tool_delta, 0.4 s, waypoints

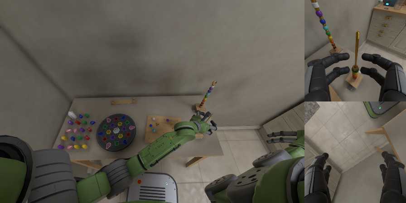R 645 593 158, 0 100 0, -83 0 56, 126, tips 18 -74 147, 18 74 147, -18 74 147, -18 -74 147. L 309 614 308, 70 53 47, 56 0 -83, 25, tips 18 21 131, 18 -20 131, -18 -20 131, -18 20 131. Base. Camera 812, 0 81 58, 100 0 0

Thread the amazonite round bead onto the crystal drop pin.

R500500500 L498500495500500500502t500501500i500498500m500499500r500501500 B500500500
